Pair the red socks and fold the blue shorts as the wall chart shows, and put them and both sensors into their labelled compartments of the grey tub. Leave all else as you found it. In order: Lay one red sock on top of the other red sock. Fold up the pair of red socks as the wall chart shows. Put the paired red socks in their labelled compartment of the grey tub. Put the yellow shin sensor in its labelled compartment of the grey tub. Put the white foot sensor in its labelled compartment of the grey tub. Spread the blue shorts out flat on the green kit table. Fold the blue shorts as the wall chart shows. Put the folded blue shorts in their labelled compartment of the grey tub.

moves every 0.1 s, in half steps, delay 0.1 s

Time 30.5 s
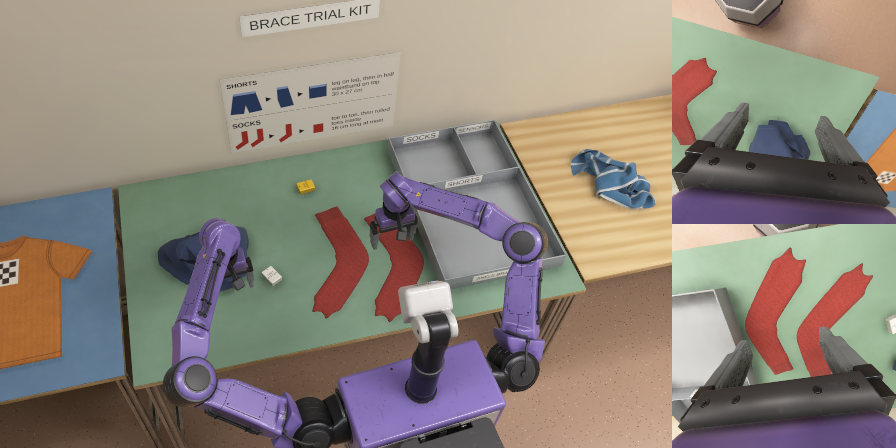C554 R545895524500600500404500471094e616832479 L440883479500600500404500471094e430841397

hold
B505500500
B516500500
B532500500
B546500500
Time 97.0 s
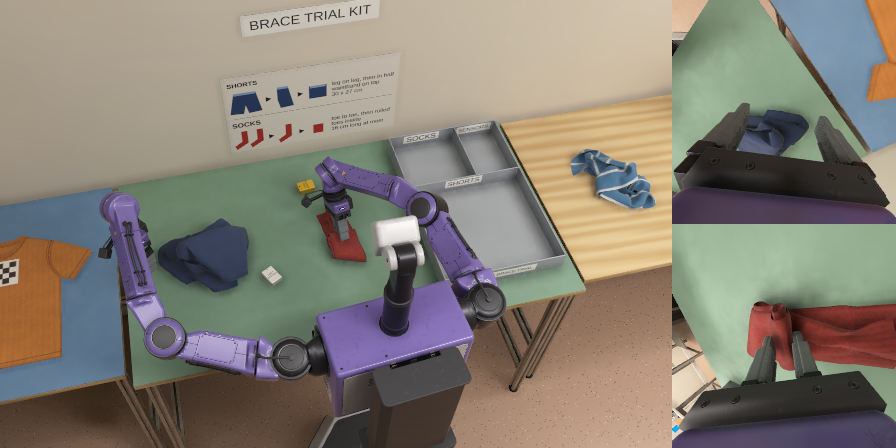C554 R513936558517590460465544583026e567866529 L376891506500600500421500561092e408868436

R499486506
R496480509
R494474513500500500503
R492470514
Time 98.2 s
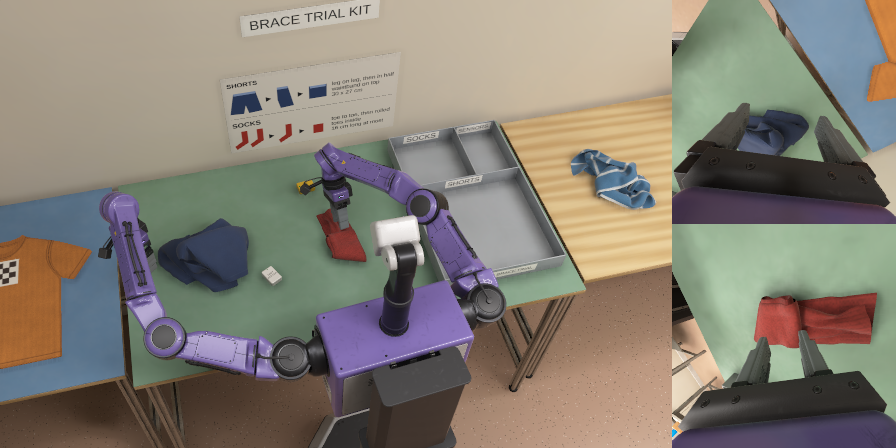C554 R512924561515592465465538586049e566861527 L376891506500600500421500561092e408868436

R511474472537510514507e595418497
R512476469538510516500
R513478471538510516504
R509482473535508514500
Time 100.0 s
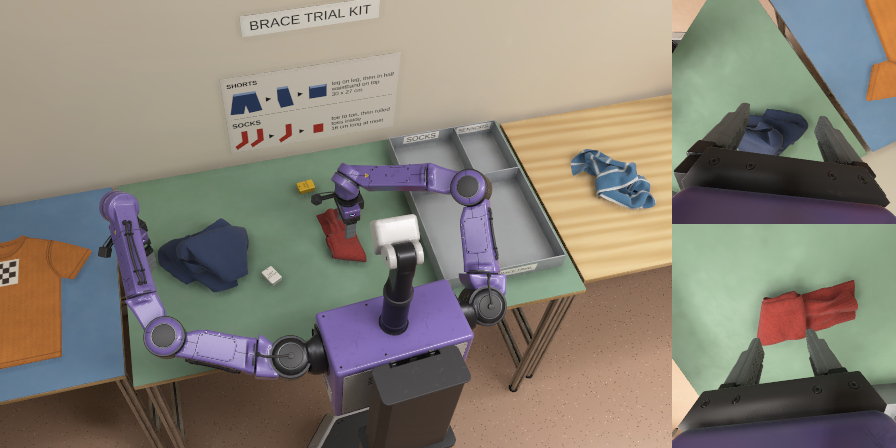C554 R515918553500600500471500596060e592841527 L375891507500600500421500561092e407868437

R509500473 B512500500
R510500470 B513500500
R510500468 B515500500
R513500464 B516500500
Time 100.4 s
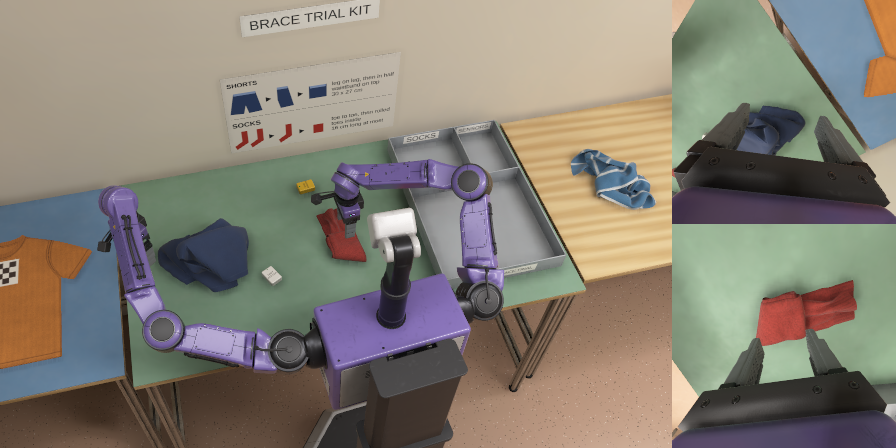C554 R515918554500600500471500596060e592840531 L374891512500600500421500561092e406868441

R512500462 B517500500
R512500459 B517500500
R511500458 B517500500
R513500457 B517500501
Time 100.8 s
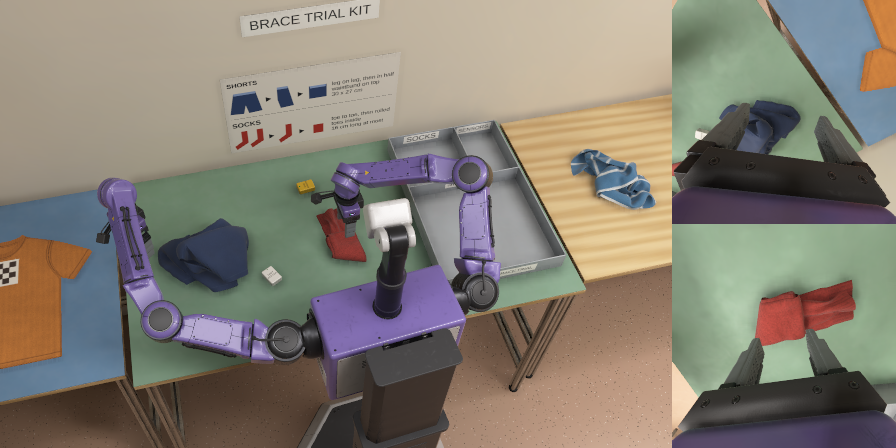C554 R515918554500600500471500596060e593838536 L372891518500600500421500561092e404868448

R514498458 B517500501
R513500461 B516500500
R513500464 B515500500
R511500465 B514500500
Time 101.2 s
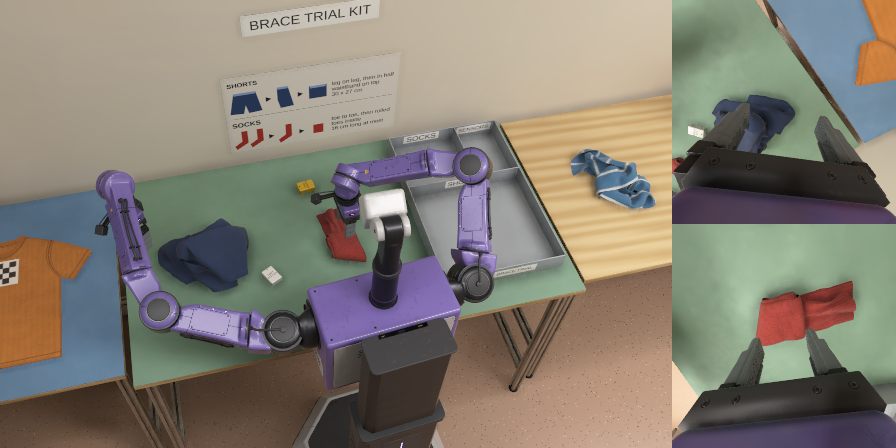C554 R515918554500600500470500596060e594837542 L370891525500600500421500561092e402868454

R510498468 B513500500
R510500470 B512500500
R507500474 B510500500
R506500480 B508500500
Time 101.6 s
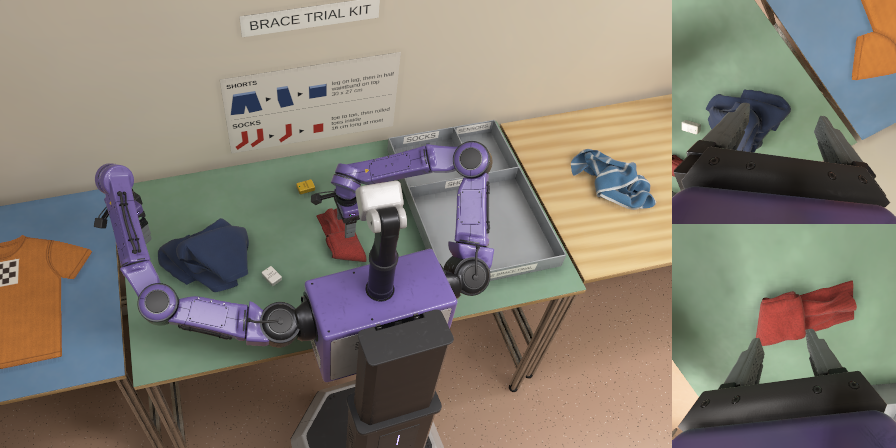C554 R515918553500600500470500596060e594836546 L368891530500600500421500561092e401868459

R505500485 B505500500
R503498489 B503500500
hold
hold
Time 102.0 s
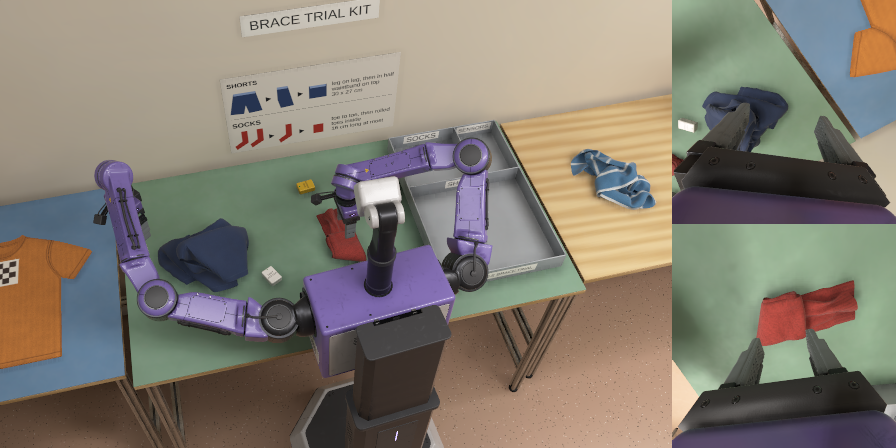C554 R515918553500600500470500596060e594835548 L368891532500600500421500561092e400868461

R502500499
hold
hold
R501504494503506501500
R504510488507512500496
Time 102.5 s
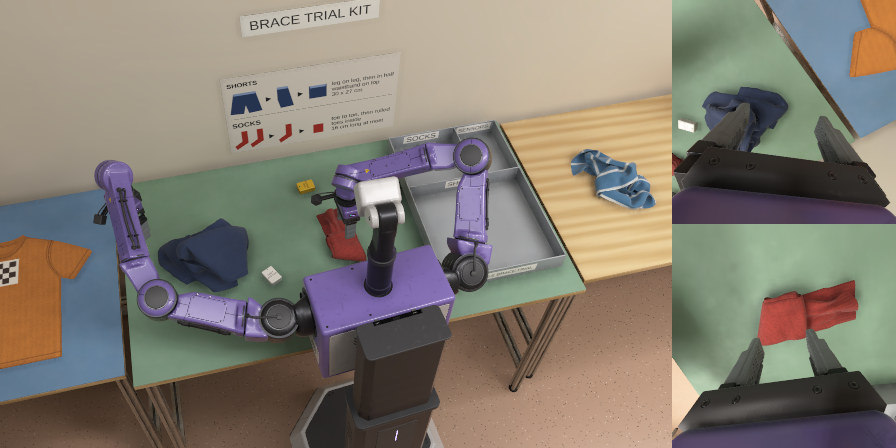C554 R515918553500600500471500596060e594835548 L368891532500600500421500561092e400868461

R506518480513520502500
R509522476515524502493
R509526473515528502500
R511528472517528501495
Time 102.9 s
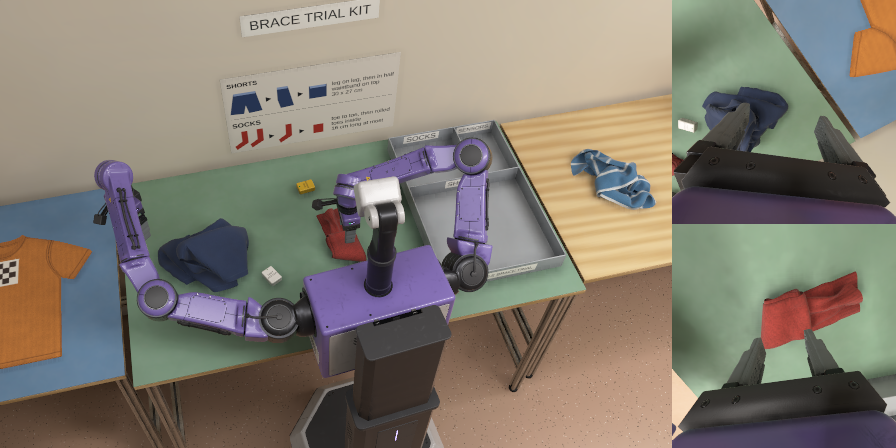C554 R516921550499600506481494598053e594834547 L368891532500600500421500561092e400868461

R511530472517530501500
R512532474517528501500
R510532475515526502500
R510532478514524500497
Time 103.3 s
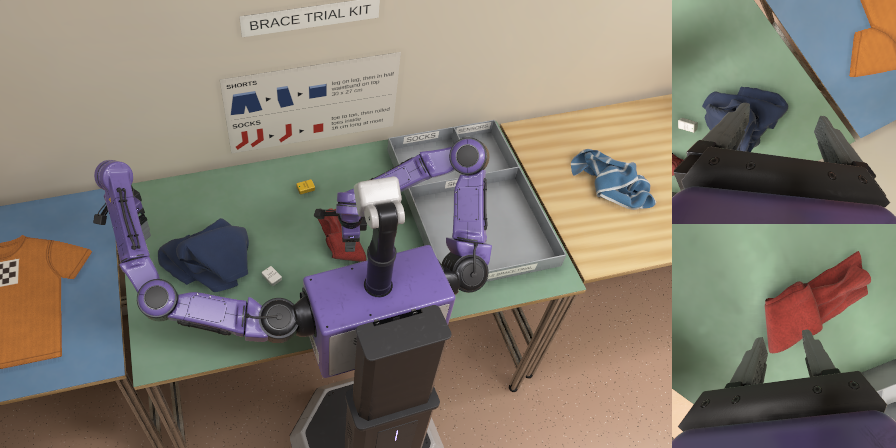C554 R517925545501599516497484599050e591832545 L368891532500600500421500561092e400868461

R508532483511518503500
R507530489508514502500
R504528495
R503528498
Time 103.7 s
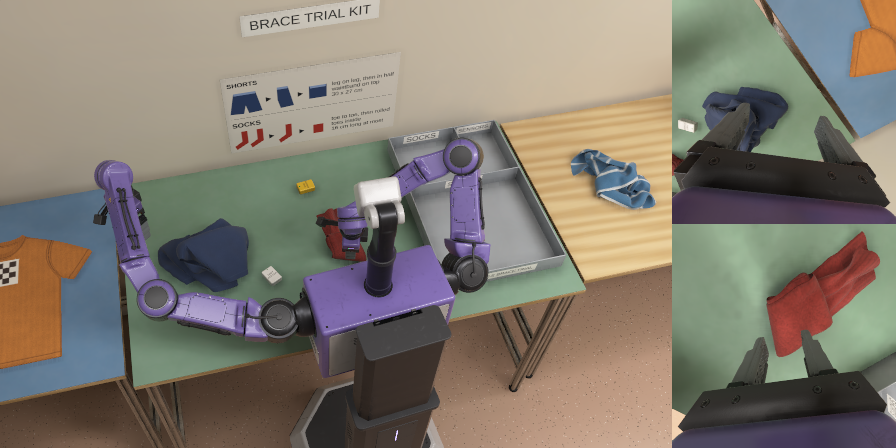C554 R519931543501598522508478597047e587831545 L368891532500600500421500561092e400868461

R501528502
R502530503
R501528506
R501528506
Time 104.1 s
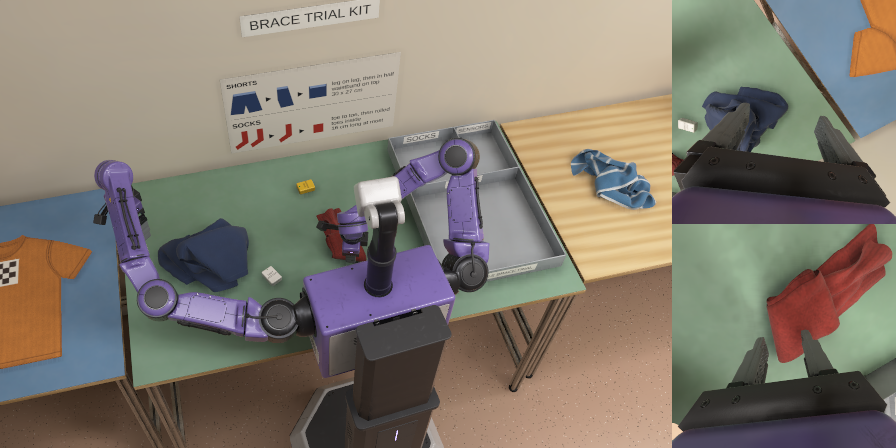C554 R519935543502597522508478597047e585832546 L368891532500600500421500561092e400868461

R501526506
R500524507
R500520507
R499514506
